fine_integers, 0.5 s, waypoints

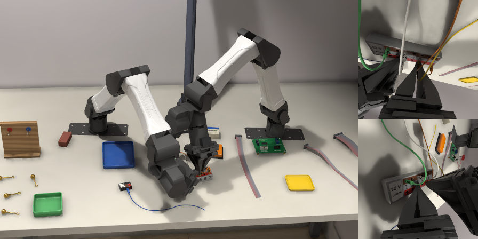R 329 -11 31, -44 61 -66, -36 55 75, 0. L 319 27 37, 42 21 -88, -41 91 2, 5. Camera 1728 -114 1160, -83 4 -55, 2 100 5
32855,-1129,3120,7769,-25265,-11365,0,31928,2746,3706,-5553,25992,1698,541

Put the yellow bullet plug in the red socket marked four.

32852,-1126,3120,7760,-25265,-11348,0,31917,2726,3703,-7994,25283,2170,0
